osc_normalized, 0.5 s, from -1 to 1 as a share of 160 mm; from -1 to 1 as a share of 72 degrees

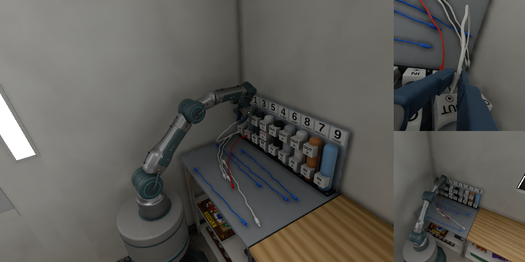R 708 197 200, 0 41 -91, 1 91 41, 12. Base. Camera -30 -898 867, 33 82 -48, 89 -43 -13

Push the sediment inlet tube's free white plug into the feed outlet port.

[0.101, -0.005, -0.001, 0.000, 0.007, 0.007, 0.79, 0.000, 0.000, 0.000]
